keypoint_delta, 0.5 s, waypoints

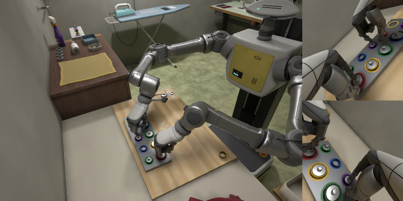R -96 650 585, 0 100 -1, -67 -1 -74, 7, tips 16 33 134, 17 67 134, 7 45 78, -11 44 71. L 13 650 471, -2 100 0, 99 2 12, 8, tips 16 -33 134, 17 -68 135, 7 -47 79, -11 -44 71. Base. Camera 713, -4 62 78, 100 7 0

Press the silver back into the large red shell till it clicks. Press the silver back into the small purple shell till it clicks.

R500493501502501508496501501t500498501i499505502m499502503r500500500 L500495500512500501500501500t499506500i499491501m500500501r500500500 B500500500
